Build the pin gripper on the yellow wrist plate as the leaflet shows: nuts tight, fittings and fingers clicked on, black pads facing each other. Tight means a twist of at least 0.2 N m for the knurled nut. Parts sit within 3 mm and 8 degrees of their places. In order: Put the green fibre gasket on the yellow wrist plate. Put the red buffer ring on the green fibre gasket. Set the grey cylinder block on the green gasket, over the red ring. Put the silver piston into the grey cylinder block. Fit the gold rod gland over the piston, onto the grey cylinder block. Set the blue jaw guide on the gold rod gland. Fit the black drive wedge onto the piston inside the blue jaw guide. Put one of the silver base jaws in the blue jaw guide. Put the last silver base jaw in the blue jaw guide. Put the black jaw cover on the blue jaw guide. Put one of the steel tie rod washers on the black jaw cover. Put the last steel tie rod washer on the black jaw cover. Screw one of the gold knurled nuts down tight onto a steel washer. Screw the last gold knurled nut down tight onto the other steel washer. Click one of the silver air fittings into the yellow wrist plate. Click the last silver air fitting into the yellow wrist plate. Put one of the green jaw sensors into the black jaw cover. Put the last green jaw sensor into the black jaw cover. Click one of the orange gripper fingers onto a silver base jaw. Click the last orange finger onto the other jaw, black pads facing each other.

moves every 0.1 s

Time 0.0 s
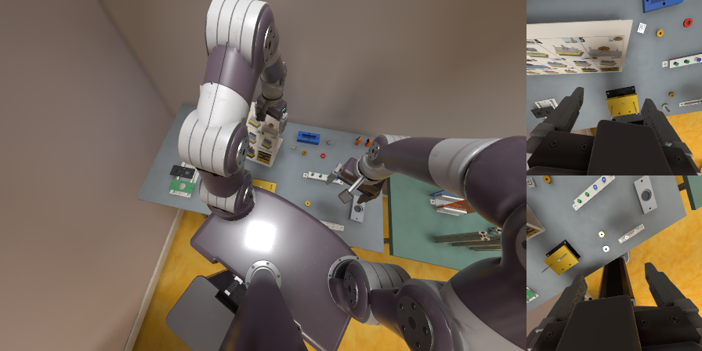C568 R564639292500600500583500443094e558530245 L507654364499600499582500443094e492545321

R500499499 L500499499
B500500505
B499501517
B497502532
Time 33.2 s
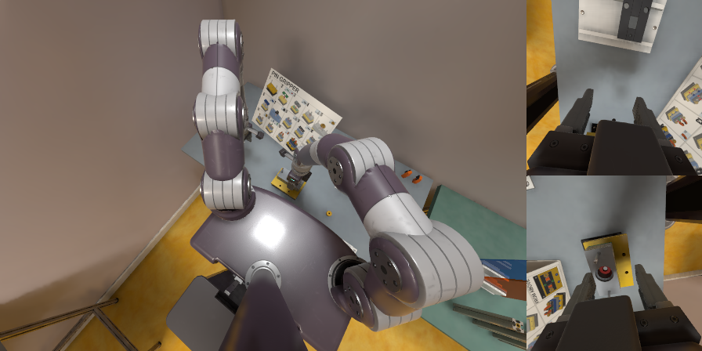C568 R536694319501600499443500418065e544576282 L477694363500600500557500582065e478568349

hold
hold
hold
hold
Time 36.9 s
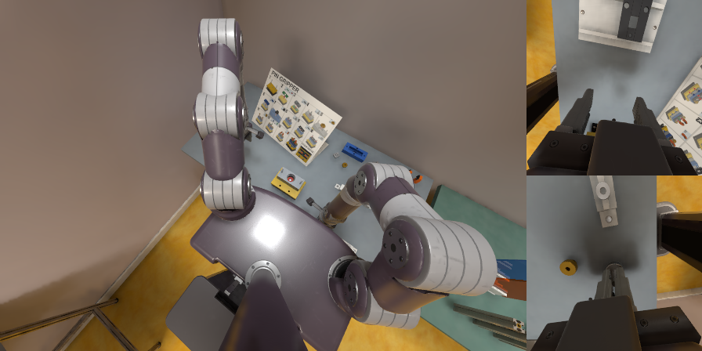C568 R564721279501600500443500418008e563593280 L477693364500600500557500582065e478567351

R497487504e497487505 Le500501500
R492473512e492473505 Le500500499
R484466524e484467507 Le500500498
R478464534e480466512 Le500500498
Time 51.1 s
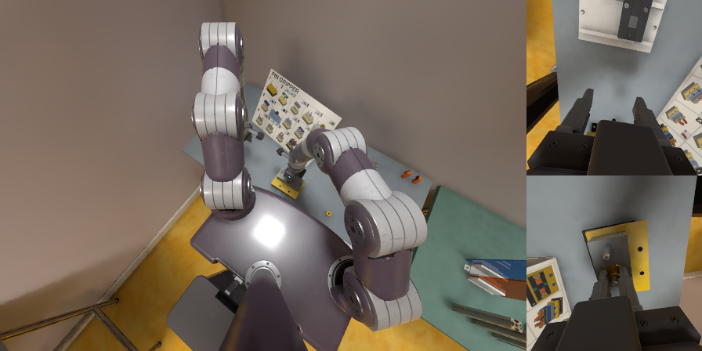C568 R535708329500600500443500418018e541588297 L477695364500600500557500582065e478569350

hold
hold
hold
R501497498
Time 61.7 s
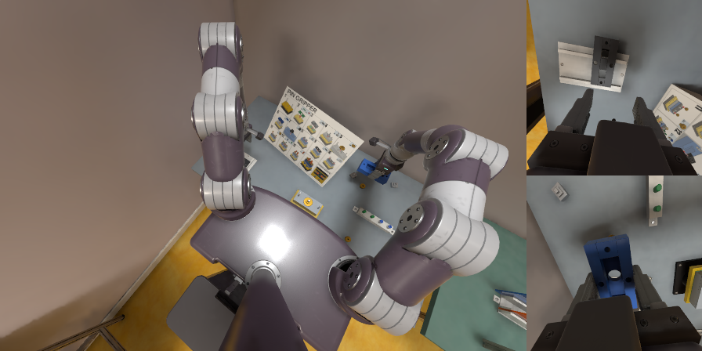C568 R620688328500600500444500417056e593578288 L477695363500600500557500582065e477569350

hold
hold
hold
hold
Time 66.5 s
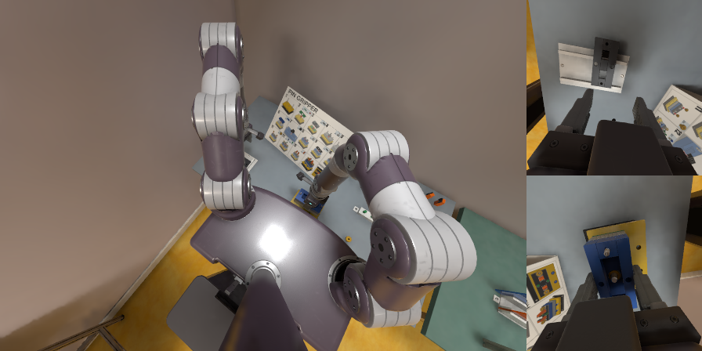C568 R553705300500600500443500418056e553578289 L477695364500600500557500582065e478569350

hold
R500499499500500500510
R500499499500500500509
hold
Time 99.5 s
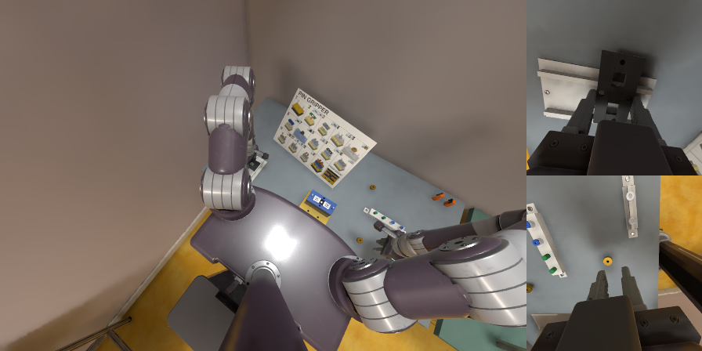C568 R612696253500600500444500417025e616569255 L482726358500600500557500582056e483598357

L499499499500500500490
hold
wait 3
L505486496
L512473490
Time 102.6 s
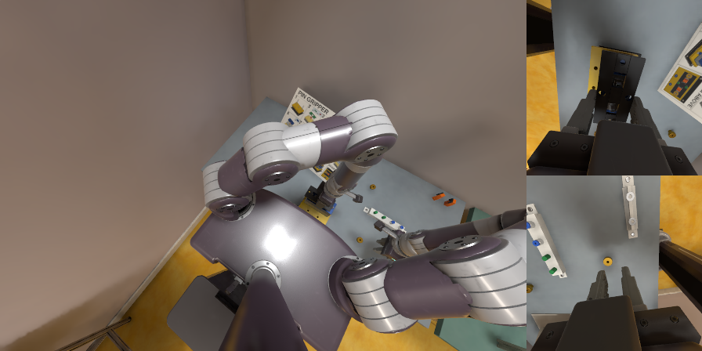C568 R612696253500600500444500417025e616568256 L562694300500600500556500583056e543569296

hold
L499499500
hold
L500499499
L506501497
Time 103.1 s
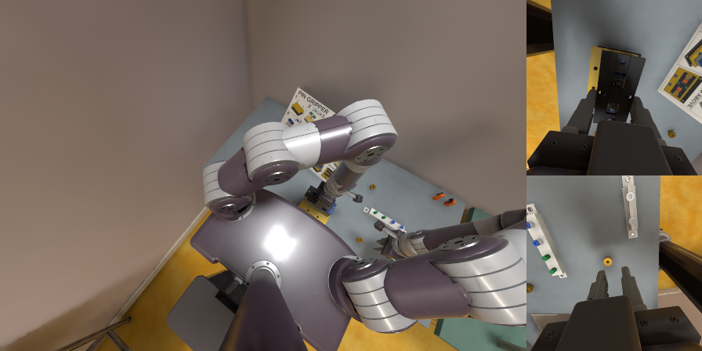C568 R612696253500600500444500417025e616568256 L562694300500600500556500583056e543569296

L512503494
L509502495
L502500498
L498503500500500499500
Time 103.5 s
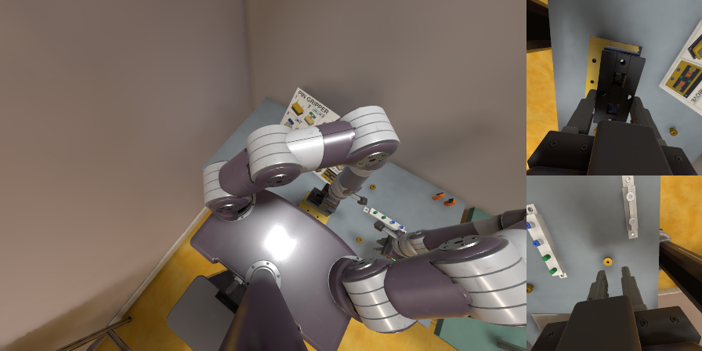C568 R612696253500600500444500417025e616568256 L566695299499600500556500583056e544571295

L498505500
L498506500
L499506500
L499504500
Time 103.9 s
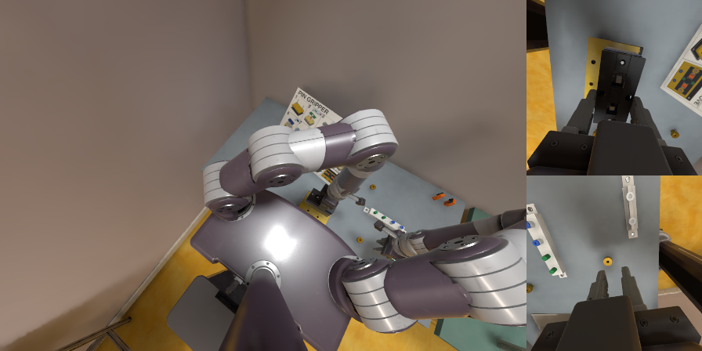C568 R612696253500600500444500417025e616568256 L566698299500600500556500583056e546574295

hold
hold
L498504500
L498509500
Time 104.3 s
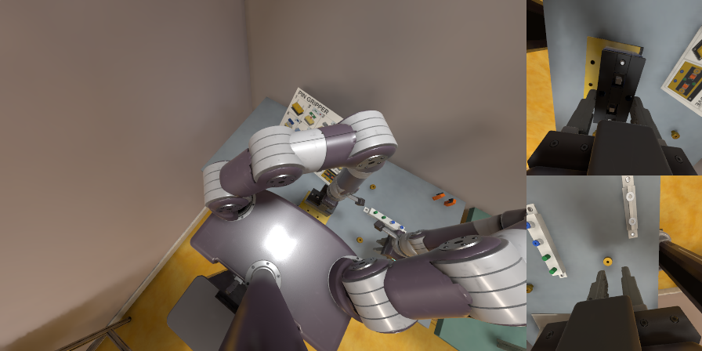C568 R612696253500600500444500417025e616568256 L566699299500600500556500583056e546575295

L499506500
L499502500
hold
hold
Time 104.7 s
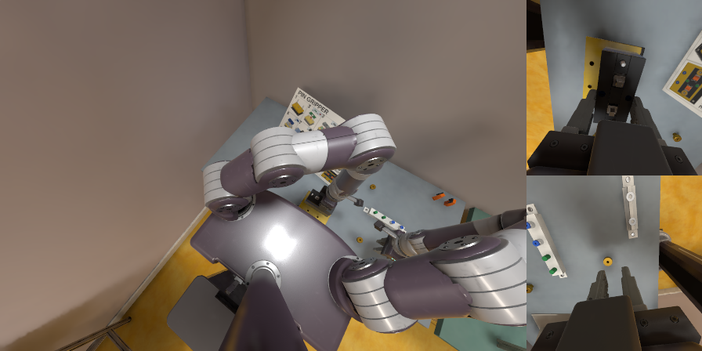C568 R612696253500600500444500417025e616568256 L566701299500600500556500583056e547576295

R507504497500482500507 L498500500500500500510
R517510495500462500500 L498497500
R521512493500452499500 L498484500
R521513492500449499500 L495472502
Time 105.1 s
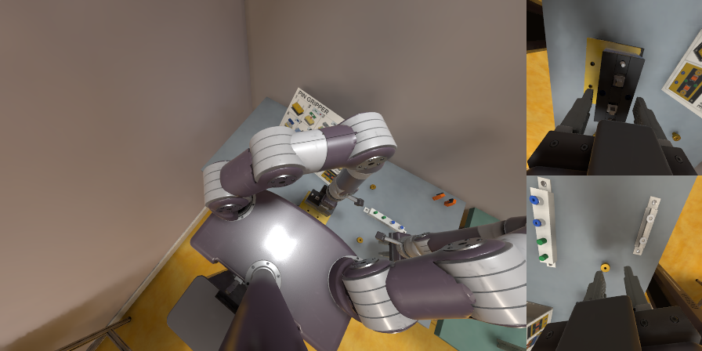C568 R618700251500600501489501401032e619572252 L565698299500600500556500583066e546574295

R519513490500447499500 L482475509
R517513489500446499500 L468486517
R514513488499446499500 L454495525
R512514487499447499500 L443501532
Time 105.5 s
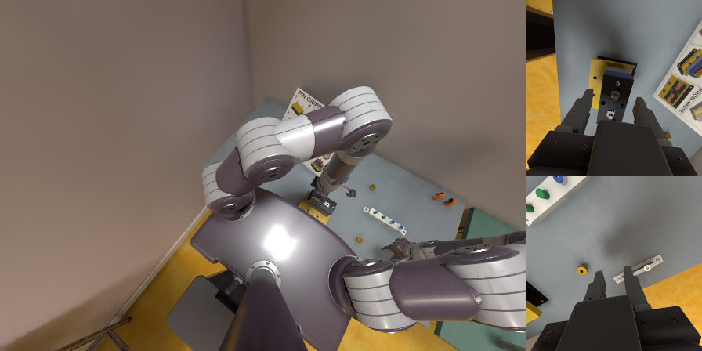C568 R626707246500600501566501425032e624579247 L553691306500600500557500582066e538565302

R509514485500447499500 L437502535e480497541
R507513483500447499500e509515484 L435502535e474500547
R504514480499447499500e508515483 L436502535501500501500e465502549
R501514478499447499500 L435503535e458504550
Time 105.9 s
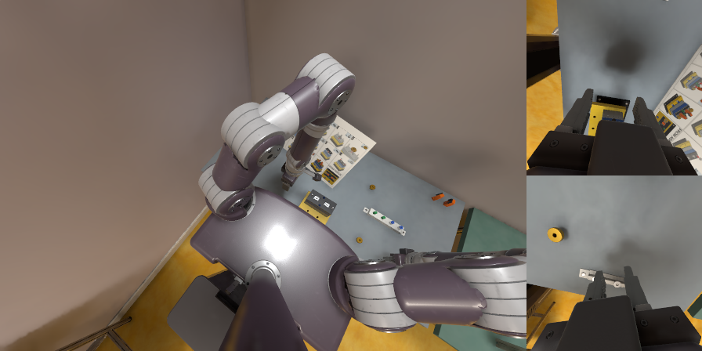C568 R630714238500600500600500497032e628586239 L525693321501600499557500582066e526566322

R498514477500446499500 L434503535
R497513477500448499500 L435502535
R495512478499453499500 L435502535
R495510481499460499500 L435503534
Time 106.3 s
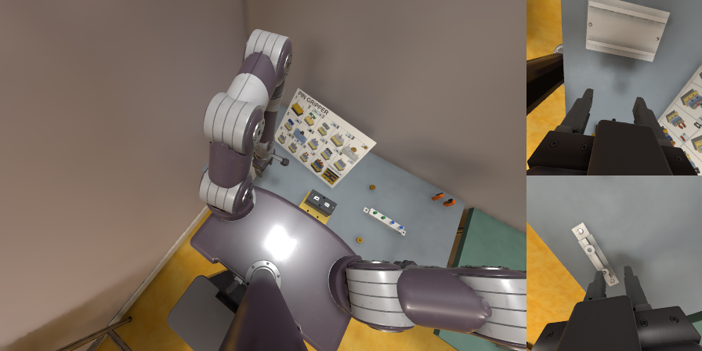C568 R629721228500600501572500569032e629593229 L497694336502600499557500583066e498567342

R496505489500477500500 L436503534501500502500
R498500496500492500500 L438502534
L450502527
L463501520
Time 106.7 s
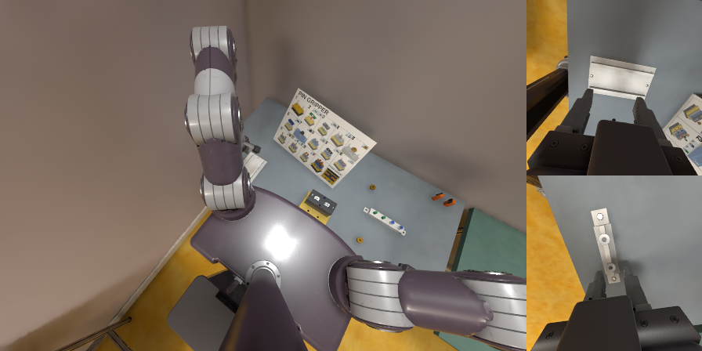C568 R629722226500600501556500583032e630594226 L472696350501600499557500582066e472568347

R500500500 L480500511
L494499504
hold
hold
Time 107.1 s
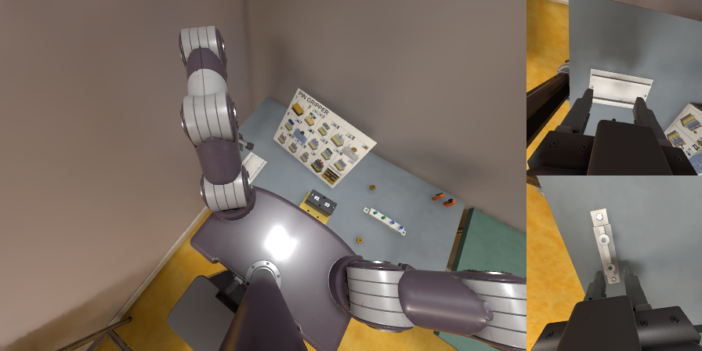C568 R629722226500600500556500583032e630594226 L467696352500600500557500582066e468569347

hold
hold
R499499500
R499499500
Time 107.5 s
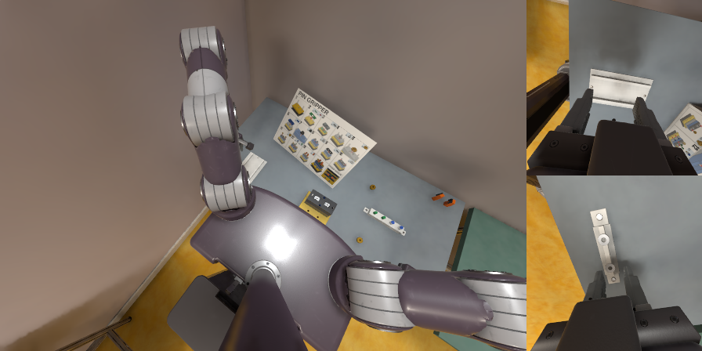C568 R629722226500600500556500583032e630594226 L467696352500600500557500582066e468569346

R499499500
hold
hold
R496507498
R493514497
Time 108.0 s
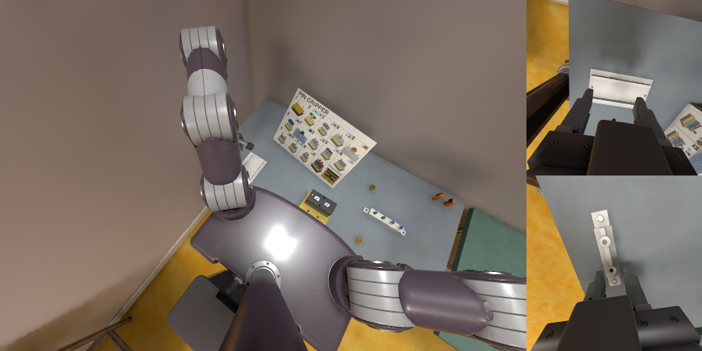C568 R628725225500600500556500583032e630596226 L467696352500600500557500582066e468569346

R494513498
R498509499
R499504499
hold
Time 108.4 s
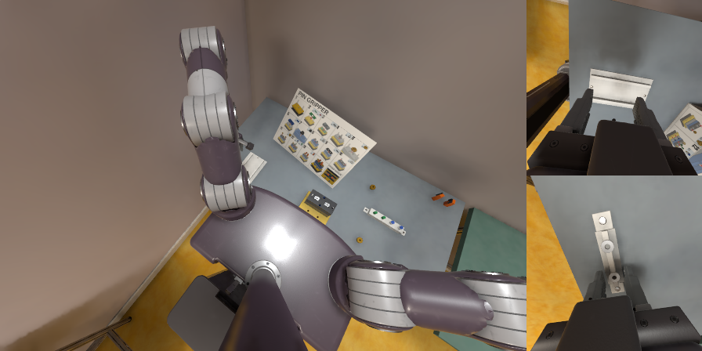C568 R627728225500600500556500583032e630600226 L467696352500600500557500582066e468569347

hold
R499499500500501500468
hold
hold
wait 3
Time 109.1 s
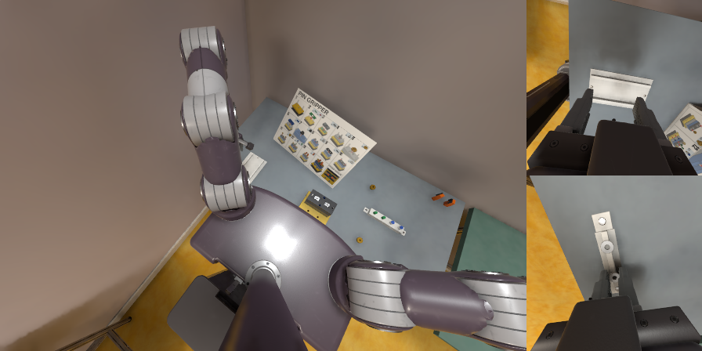C568 R627728225500600500557500582017e630600226 L467696352500600500557500582066e468569347

R496487503
R492475509
R483475521
R474479533
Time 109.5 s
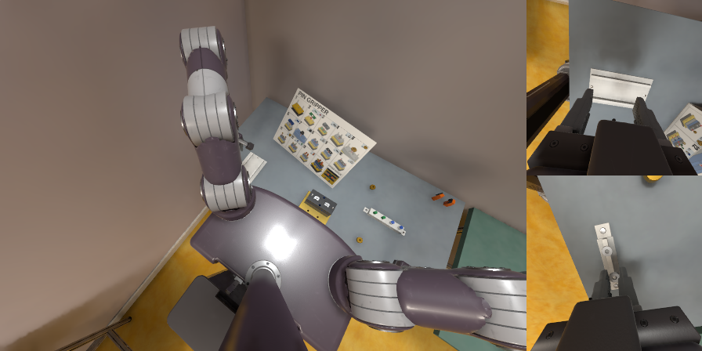C568 R623720230500600500557500582017e629592231 L467696353500600500557500582066e468569347

R468479542
R463479547
R461479548 L499500500
R461479548
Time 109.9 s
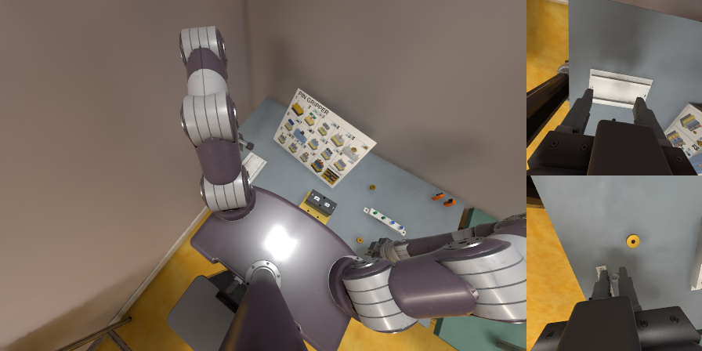C568 R608711250501600499557500582017e620584256 L467696352500600500557500582066e468569346

R461480548
R462480548
R462479548
R462479546
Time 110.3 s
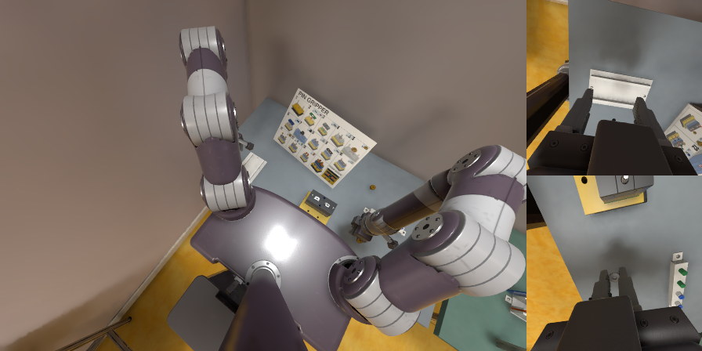C568 R592702271501600499557500582017e598575280 L467696352500600500557500582066e469569346

R464480544
R467483540
R475491532
R483498523
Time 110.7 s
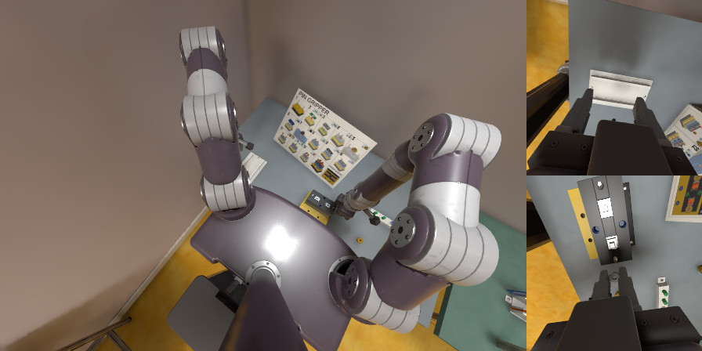C568 R579695289501600500557500582017e578567289 L468696352500600500557500583066e469569346

R491500512
hold
hold
hold
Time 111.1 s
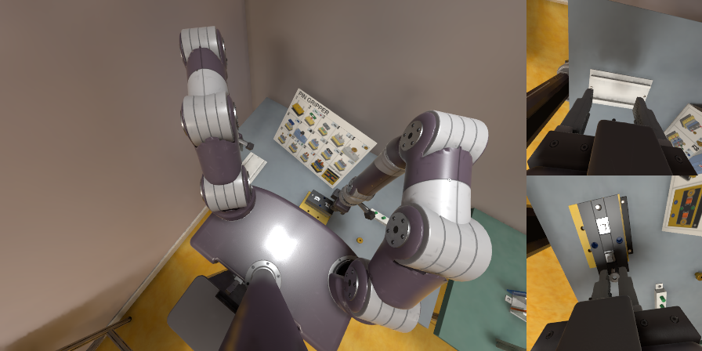C568 R576695292500600500557500582017e575567290 L467696352500600500557500582066e469569346

hold
hold
hold
R501500499
R502500498
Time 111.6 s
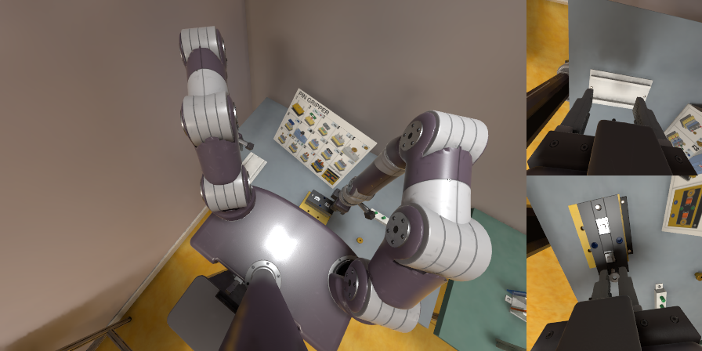C568 R576695292500600500557500582017e575568290 L467696352500600500557500583066e469569346

hold
hold
hold
R499501498500499500500 Le501500495
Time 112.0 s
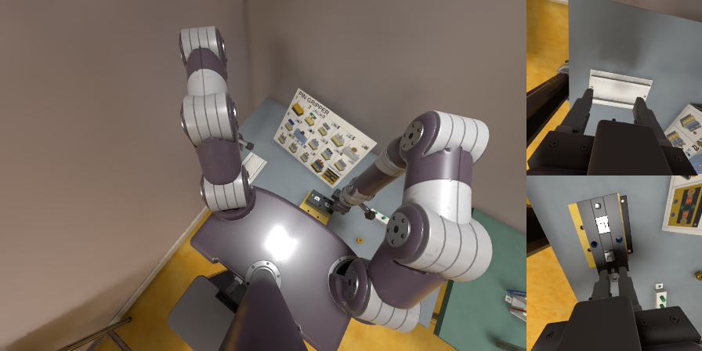C568 R576695292500600500557500582017e575567290 L467696352500600500557500582066e469569346

R498503498
R499502498
R500501499
R500505499
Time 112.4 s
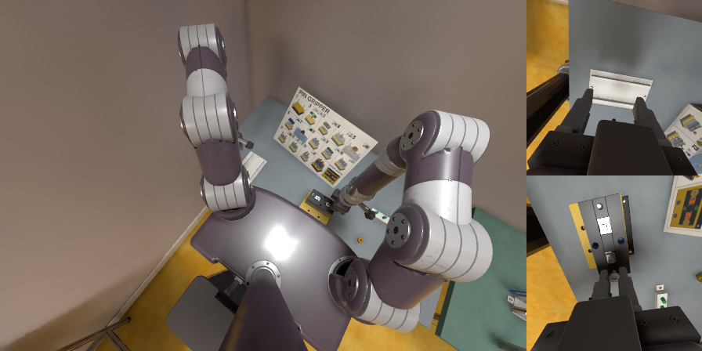C568 R576695292500600500556500583017e574567290 L467694352500600500557500582066e469567345

R500508499
R500509498
R500508498
R500507499
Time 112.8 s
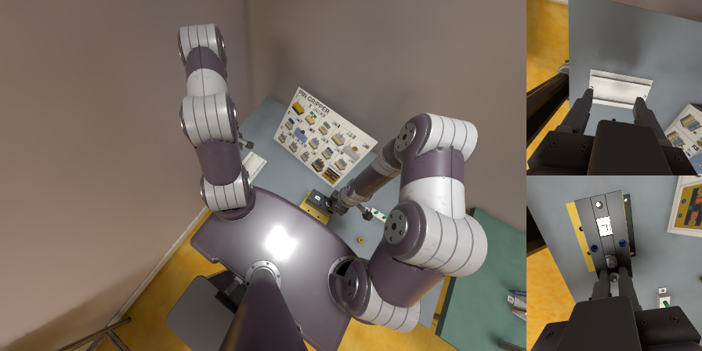C568 R576699292500600500556500583017e575571292 L467694352500600500557500582066e469567345

hold
hold
R500499499
R500499499500499500510
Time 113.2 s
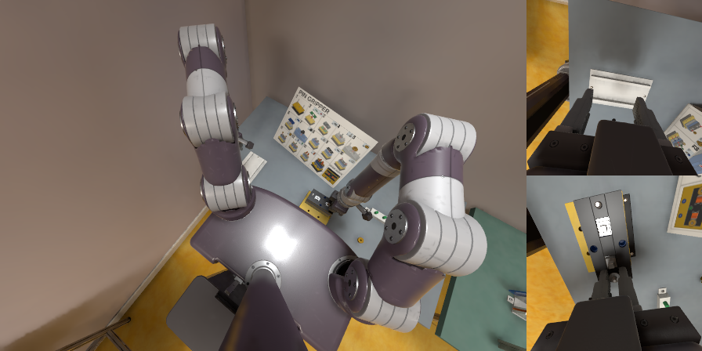C568 R576699292500600500556500583017e575571292 L467694352500600500557500582066e469567345

hold
hold
hold
R501498498
R502487496
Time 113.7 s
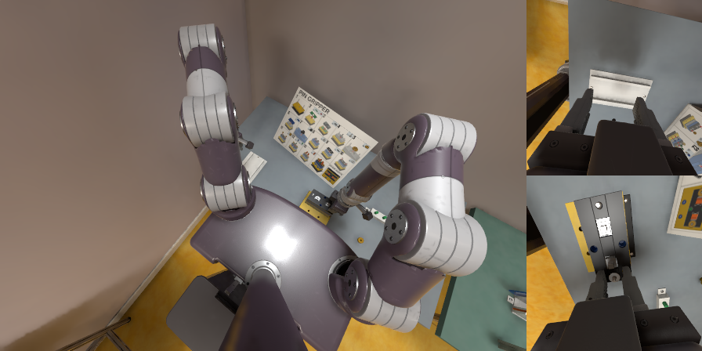C568 R576699292500600500556500583027e575571292 L467694352500600500557500582066e469567345

R504477493501500500505
R510485484
R518500474
R528514462
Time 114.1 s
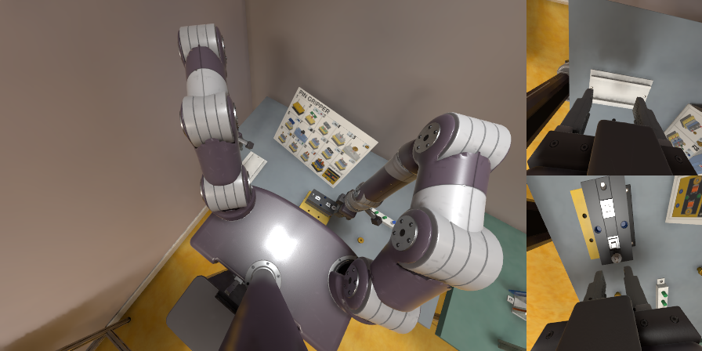C568 R581694286500600501556500583032e581566286 L468694352500600500557500583066e469567345

R536523452
R539526446
R539526445499501499500
R538526445
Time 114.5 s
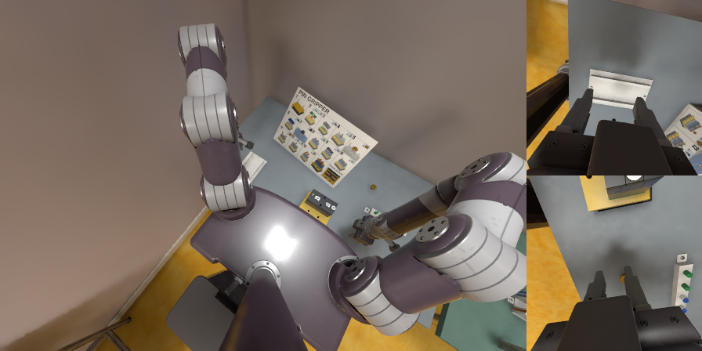C568 R596705264498600501556500583032e607578272 L467694352500600500557500582066e468567345

R538525445499500498500
R538525445
R536525447
R530521457
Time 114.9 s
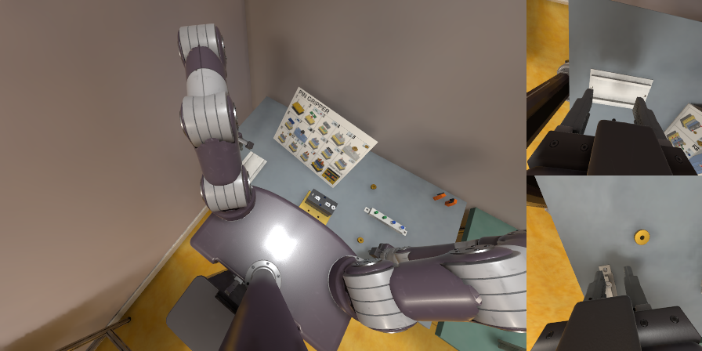C568 R612716240499600501556499583032e625589243 L467694352500600500557500582066e468567346

R522514469
R512507483
R503502494
hold
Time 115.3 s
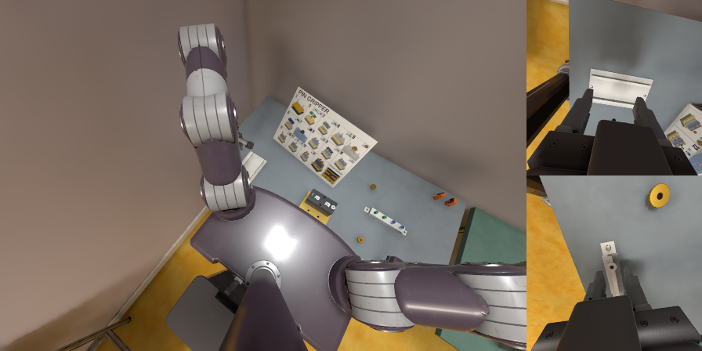C568 R618720232500600501556500583032e627593233 L467694353500600500557500582066e468567346

hold
hold
hold
R496507500
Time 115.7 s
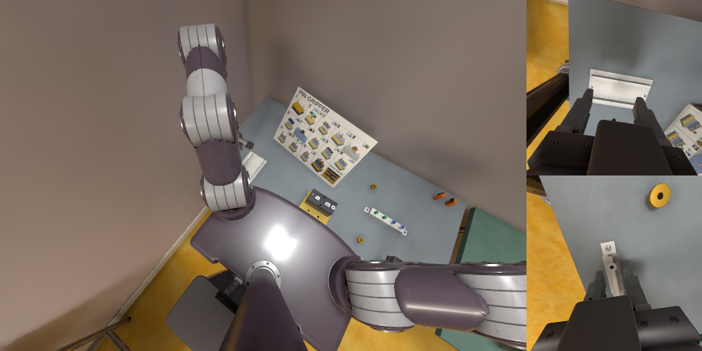C568 R618720232500600500556500583032e627593233 L467694353500600500557500582066e469567345

R493514500
R495513500
R498508500
R500504500
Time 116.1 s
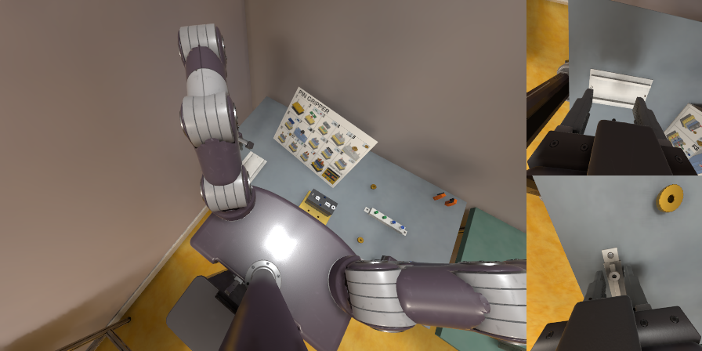C568 R617726232500600500556500583032e628599233 L467694353500600500557500582066e468567345

hold
hold
R499499499500500500468
hold
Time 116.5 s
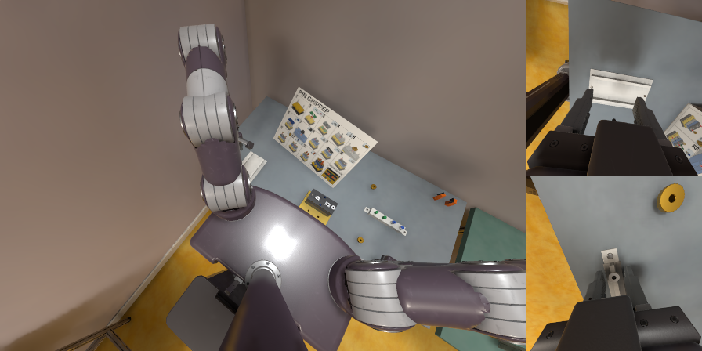C568 R617726232500600500556500583030e628599234 L467694353500600500557500582066e469567345

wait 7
R499499500
hold
hold
R495486503
